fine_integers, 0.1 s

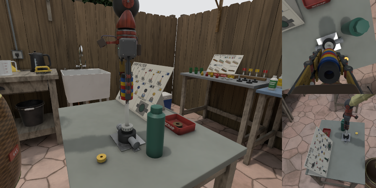R 588 -28 198, 0 0 -100, -6 -100 0, 40. Base. Camera 481 -540 338, 29 92 -27, 96 -29 2
58845,-2756,19750,31375,-892,40,3990,0,0,0

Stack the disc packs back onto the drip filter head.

58829,-2748,19193,31375,-891,51,3086,-4,-2,1
